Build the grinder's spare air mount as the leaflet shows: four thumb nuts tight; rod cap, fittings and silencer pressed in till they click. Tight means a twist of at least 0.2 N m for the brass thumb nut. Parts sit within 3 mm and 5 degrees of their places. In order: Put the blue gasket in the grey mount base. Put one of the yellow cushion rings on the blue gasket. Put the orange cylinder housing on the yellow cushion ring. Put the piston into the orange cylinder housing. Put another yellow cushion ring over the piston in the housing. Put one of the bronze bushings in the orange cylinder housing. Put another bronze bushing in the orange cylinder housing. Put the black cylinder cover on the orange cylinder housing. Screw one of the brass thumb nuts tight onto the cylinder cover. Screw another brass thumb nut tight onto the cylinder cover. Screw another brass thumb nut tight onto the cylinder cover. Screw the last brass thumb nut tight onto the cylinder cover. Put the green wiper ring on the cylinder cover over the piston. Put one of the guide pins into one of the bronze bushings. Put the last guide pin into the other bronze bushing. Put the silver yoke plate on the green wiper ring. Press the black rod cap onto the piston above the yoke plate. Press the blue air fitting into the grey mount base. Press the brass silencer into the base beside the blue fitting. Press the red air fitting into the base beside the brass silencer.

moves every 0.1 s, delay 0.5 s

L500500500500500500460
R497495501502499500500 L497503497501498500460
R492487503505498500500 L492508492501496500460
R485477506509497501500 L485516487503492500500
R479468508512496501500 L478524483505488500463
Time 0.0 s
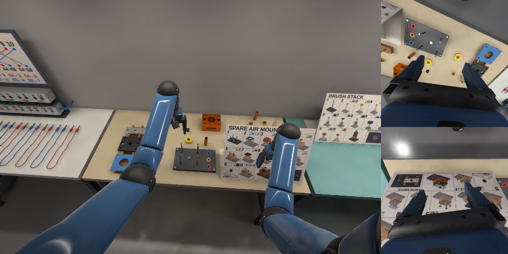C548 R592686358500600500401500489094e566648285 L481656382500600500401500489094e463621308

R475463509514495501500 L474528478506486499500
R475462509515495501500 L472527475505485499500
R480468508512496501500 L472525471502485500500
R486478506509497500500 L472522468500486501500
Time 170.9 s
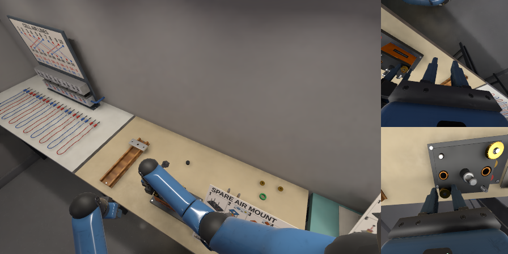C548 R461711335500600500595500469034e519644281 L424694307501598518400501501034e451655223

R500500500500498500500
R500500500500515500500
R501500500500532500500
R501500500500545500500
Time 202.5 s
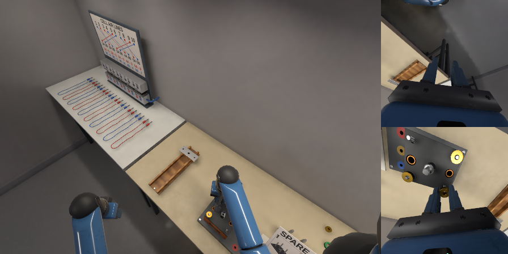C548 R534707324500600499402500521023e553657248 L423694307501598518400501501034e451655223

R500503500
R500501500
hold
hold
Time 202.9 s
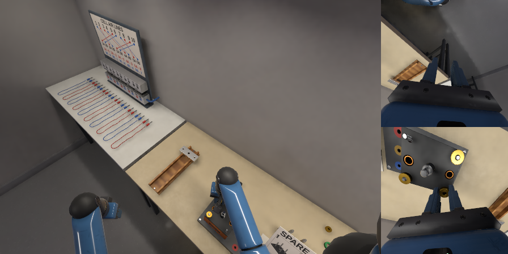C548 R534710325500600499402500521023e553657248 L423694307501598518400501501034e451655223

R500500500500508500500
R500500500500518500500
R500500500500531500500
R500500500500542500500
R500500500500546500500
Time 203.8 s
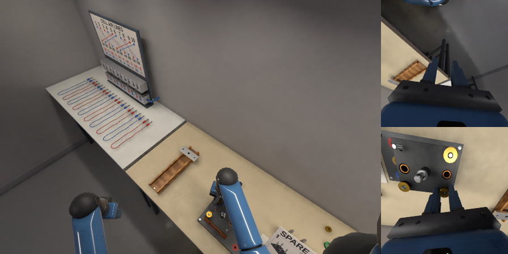C548 R534711325500600499412500547023e553657248 L423694307501598518400501501034e451655223

R499501500500547500500
R499501500500547500500
R500501500500547500500
R500501500500547500500
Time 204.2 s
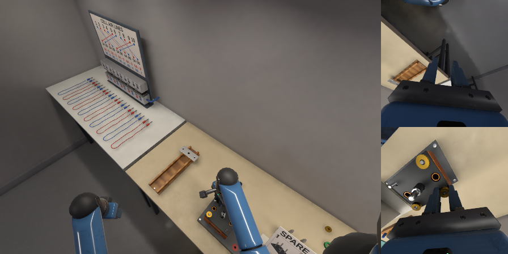C548 R534711325500600499464500593023e553657248 L423694307501598518400501501034e451655224

R500501500500544500514
R500501500500534500511
R500501500500522500500
R500501500500510500500
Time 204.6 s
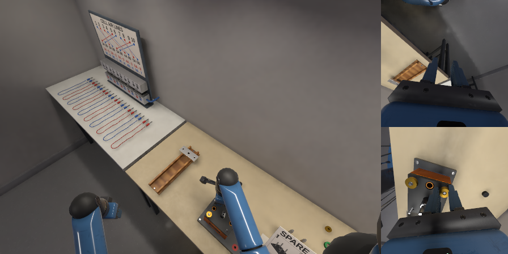C548 R534711325499600500534500594023e553657247 L423694307501598518400501501034e451655224

R500501500500503500500
hold
hold
hold
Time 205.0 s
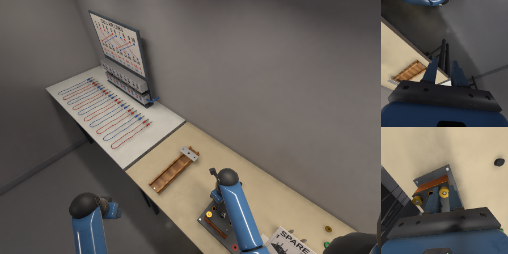C548 R534711325499600500583500555023e553657247 L424694307501598518400501501034e451655224

R500499500
hold
hold
hold
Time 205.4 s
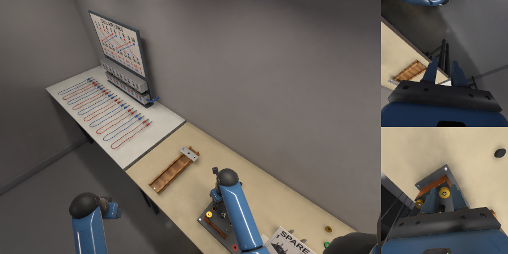C548 R534711324499600500588500547034e553657247 L423694307501598518400501501034e451655223

R500500500500491500500
R500500500500481500500
R500500500500467500500
R500500500500455500500
R500500500500450500500
R500500500500449500500
R500500500500449500500
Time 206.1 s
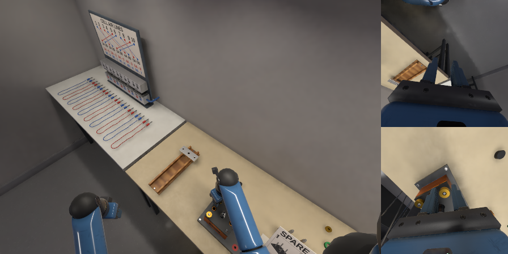C548 R534711324499600500586500552034e553657247 L423694307501598518400501501034e451655223

R500499500500449500500
R500499499500448500500
R500500499500449500500
R500500500500449500500
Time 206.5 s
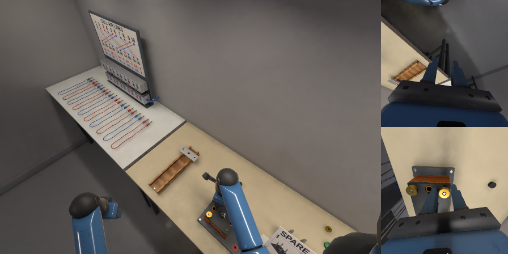C548 R534711325499600500539500592034e553657247 L423694307501598518400501501034e451655223

R500500500500449500500
R500500500500449500500
R500500500500448500500
R500500500500448500500
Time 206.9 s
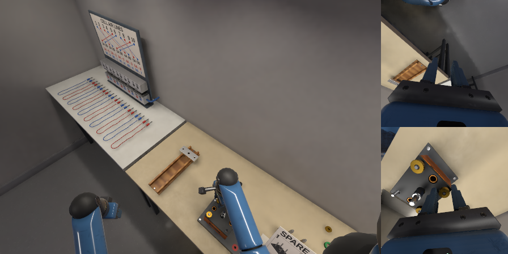C548 R534711325500600500462500593034e553657247 L423694307501598518400501501034e451655223

R500500500500449500500
R500499500500449500500
R500499500500449500500
R500500500500449500500
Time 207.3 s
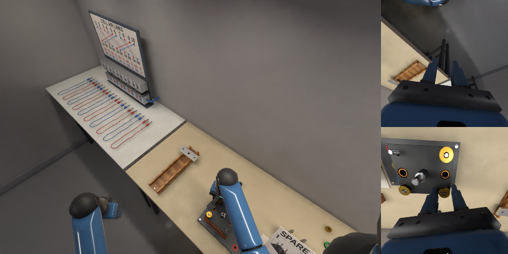C548 R534711324500600500408500539034e553657247 L423694307501598518400501501034e451655223

R500500500500448500500
R500500500500449500500
R500500500500449500500
R500500500500449500500
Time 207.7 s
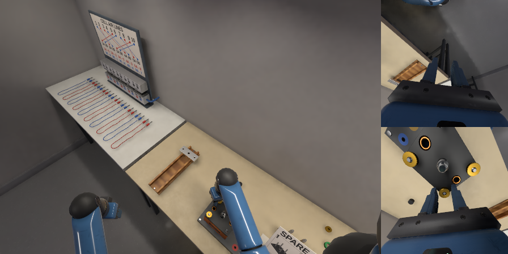C548 R534711325500600500407500462034e553657247 L423694307501598518400501501034e451655223

R500499500501449500500
R500499500501449500500
R500500499500448500500
R500500500500448500500
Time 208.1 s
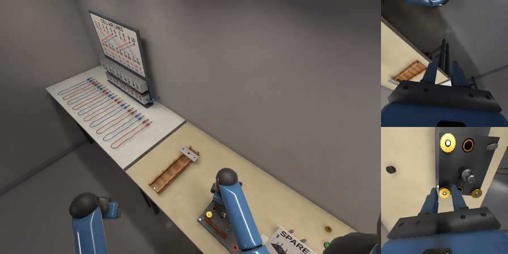C548 R534711325500600500462500408034e553657247 L423694307501598518400501501034e451655223

R500500500500449500500
R500500500500449500500
R500500500500451500483
R500500500500463500500
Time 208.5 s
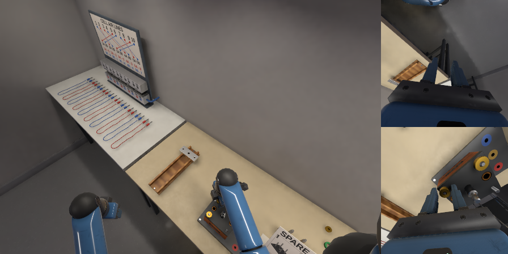C548 R534711325500600501538500408034e553657247 L423694307501598518400501501034e451655223

R500500500500479500500
R500499500500498500500
R500499500500515500500
R500500500500532500500
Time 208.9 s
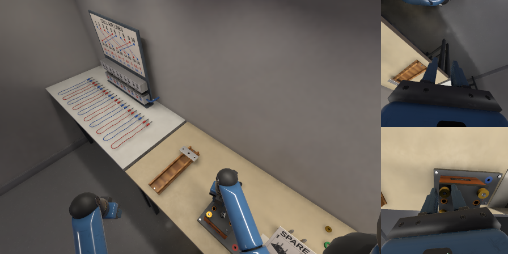C548 R534711325500600500593500462034e553657247 L423694307501598518400501501034e451655223

R500500500500545500500
R500500500500551500492
R500500500500552500500
R500500500500551500500
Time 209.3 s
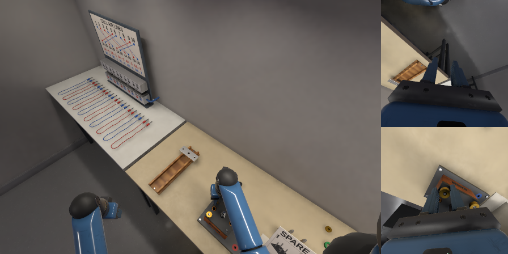C548 R534711325500600500600500495024e553657247 L423694307501598518400501501034e451655223

R499500500500551500500
R499500500500551500500
R499500500500551500500
R499500500500552500500
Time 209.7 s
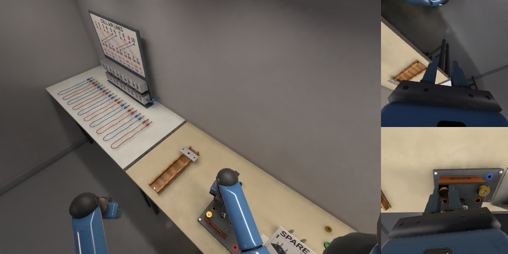C548 R534711325500600500578500438022e553657247 L423694307501598518400501501034e451655224

R499500500500552500500
R499500500500551500500
R499500500500551500500
R500500500500551500500
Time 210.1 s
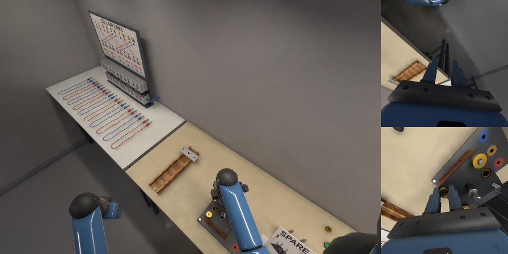C548 R534711325500600500512500401022e553657247 L423694307501598518400501501034e451655223

R500500501500551500500
R500500501500552500500
R500500501500552500500
R500500501500551500500
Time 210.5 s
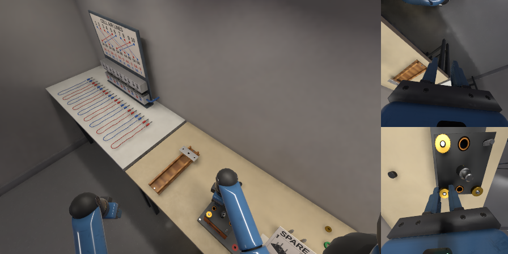C548 R534711324500600500438500422022e553657247 L423694307501598518400501501034e451655223

R500500501500551500500
R500500501500552500500
R500500501500552500500
R500500501500551500500
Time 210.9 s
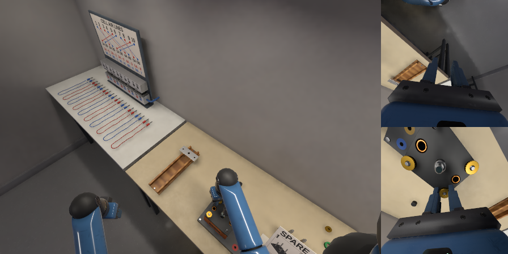C548 R534711325500600500401500489022e553657247 L424694307501598518400501501034e451655224

R500500500500551500500
R500500500500552500500
R500500500500551500500
R500500500500551500500
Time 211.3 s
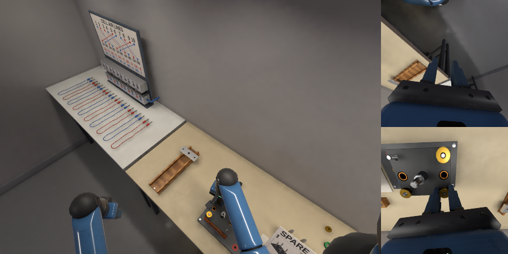C548 R534711325500600500422500563022e553657247 L423694307501598518400501501034e451655224

R500500500500552500500
R500500500500551500500
R500500500500548500515
R500500500500537500512
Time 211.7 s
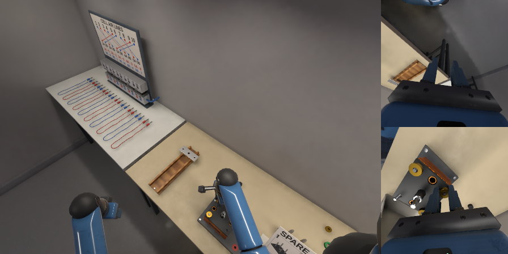C548 R534711324500600500490500600022e553657247 L423694307501598518400501501034e451655223

R500500500500523500500
R500500500500510500500
R500500500500503500500
hold
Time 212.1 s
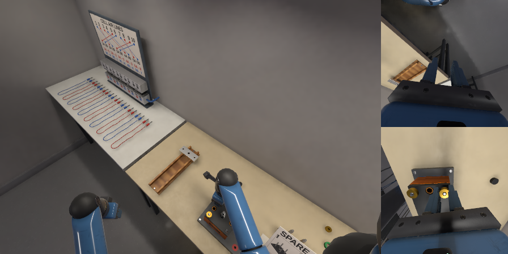C548 R534711325500600500563500577022e553657247 L423694307501598518400501501034e451655223

hold
hold
hold
R500500500500491500500
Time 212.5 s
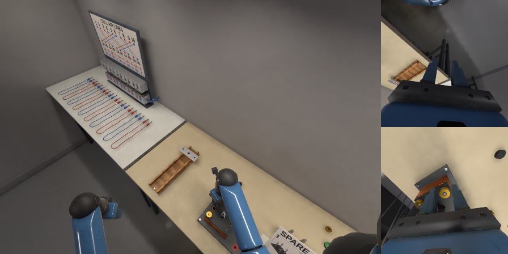C548 R534711325500600500588500547037e553657247 L423694307501598518400501501034e451655223

R500500500500481500500
R500499500500468500500
R500499500500455500500
R500500500500449500500
R500500499500449500500
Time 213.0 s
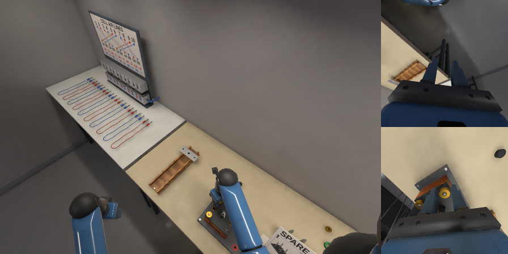C548 R534711325500600500588500547034e553657247 L423694307501598518400501501034e451655223

R500500499500449500500
R500500500500449500500
R500500500500449500500
R500499500500449500500
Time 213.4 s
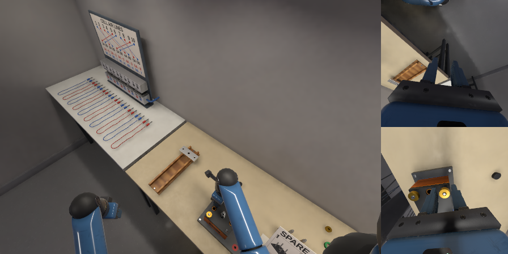C548 R534711325500600500557500582034e553657247 L423694307501598518400501501034e451655223

R500500500500448500500
R500500500500448500500
R500500500500449500500
R500499500500449500500
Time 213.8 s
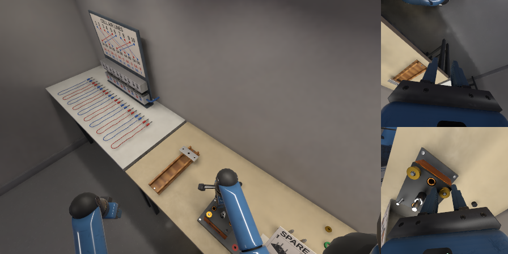C548 R534711325500600500482500598034e553657247 L423694307501598518400501501034e451655223

R501500500500449500500
R501500500500449500500
R500500499500449499500
R500499500500449499500
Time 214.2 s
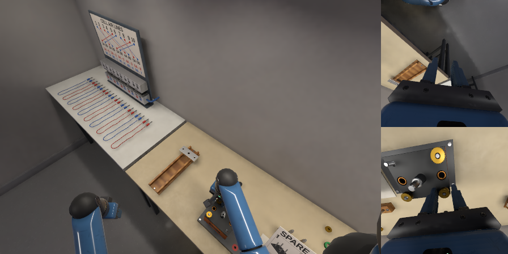C548 R534711325500600500417500556034e553657247 L423694307501598518400501501034e451655223

R500500500500448500500
R500500500500448500500
R500500500500449500500
R500499500500449500500
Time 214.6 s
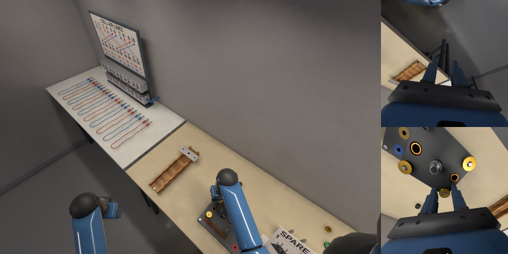C548 R534711325500600500402500481034e553657247 L423694307501598518400501501034e451655223

R500500500500449500500
R500500500500449500500
R500500500500449500500
R500499500500449500500
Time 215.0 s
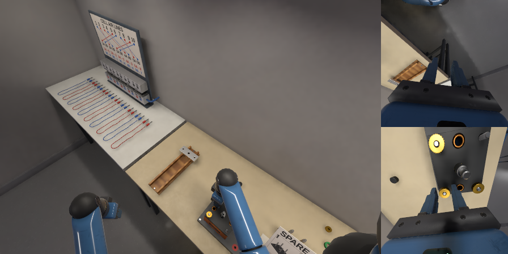C548 R534711325500600500445500417034e553657247 L423694307501598518400501501034e451655223

R500500500500449500500
R500500500500448500500
R500500500500448500500
R500499500501451500483
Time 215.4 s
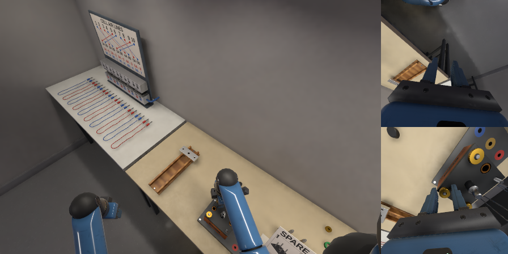C548 R534711325500600500520500402034e553657247 L423694307501598518400501501034e451655223

R500500500501464500500
R500500499500479500500
R500500499500498500500
R500500500500515500500
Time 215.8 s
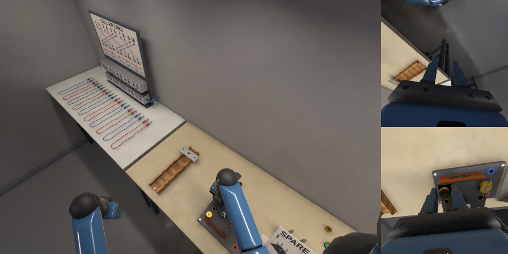C548 R534711325500600500584500445034e553657247 L423694307501598518400501501034e451655223

R500500500500532500500
R500500500500545500500
R500500500500550500492
R500500500500551500500
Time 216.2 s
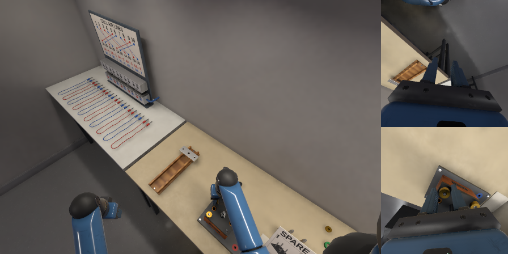C548 R534711325500600500600500497034e553657247 L423694307501598518400501501034e451655223

R500500500500551500500
R500500500500552500500
R500500500500552500500
R500500500500551500500
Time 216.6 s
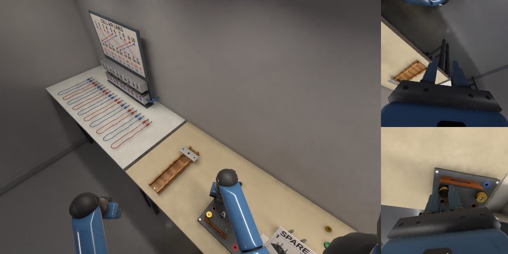C548 R534711324500600501589500455023e553657247 L423694307501598518400501501034e451655223

R500500500500551500500
R500500500500551500500
R500500500500551500500
R500500500500552500500
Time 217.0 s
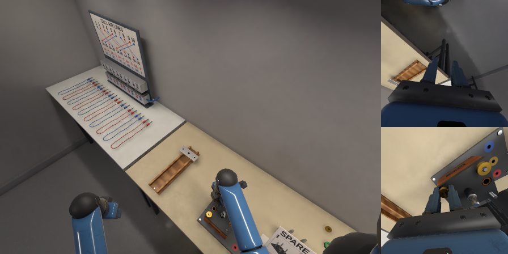C548 R534711325501600500530500405022e553657247 L423694307501598518400501501034e451655223

R500500500500552500500
R500500500500551500500
R500500500500551500500
R500500500500551500500
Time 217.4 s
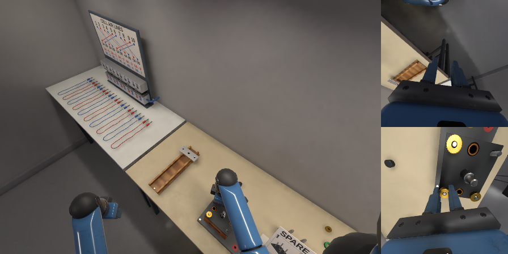C548 R534711324501600500454500411022e553657247 L423694307501598518400501501034e451655223

R500500500500552500500
R500500500500552500500
R500500500500551500500
R500500500500551500500
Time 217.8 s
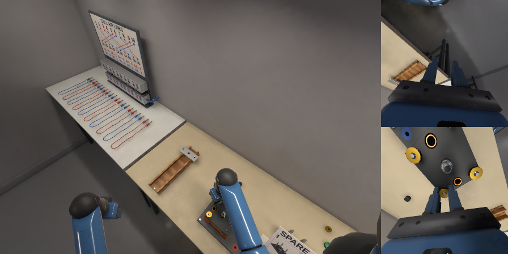C548 R534711324500600499405500470022e553657247 L423694307501598518400501501034e451655223

R500500500500552500500
R500500500500552500500
R500500500500551500500
R500500500500551500500
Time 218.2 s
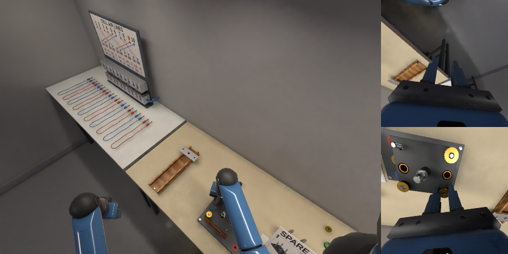C548 R534712324500600499412500547022e553657247 L423694307501598518400501501034e451655223

R500500500500551500500
R500500500500551500500
R500500500500551500500
R500500500500549500514
